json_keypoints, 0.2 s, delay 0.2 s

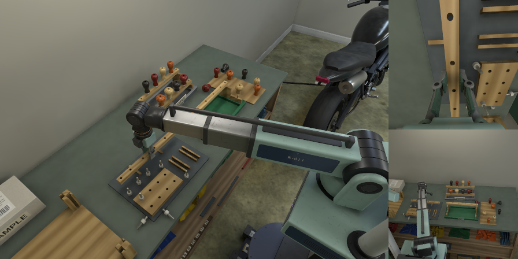R 718 221 933, 0 0 -100, -100 3 0, 23. Base. Camera 210 593 1732, 40 -55 -74, -81 -58 -1
{"arm": {"points": [717.8, 220.9, 1052.8, 739.3, 220.5, 932.8, 696.1, 221.7, 932.8]}, "base": [0.0, 0.0, 0.000]}

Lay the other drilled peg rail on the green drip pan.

{"arm": {"points": [700.7, 161.5, 1138.7, 710.8, 161.5, 1018.7, 690.4, 161.9, 1018.7]}, "base": [-0.3, 0.0, 0.000]}
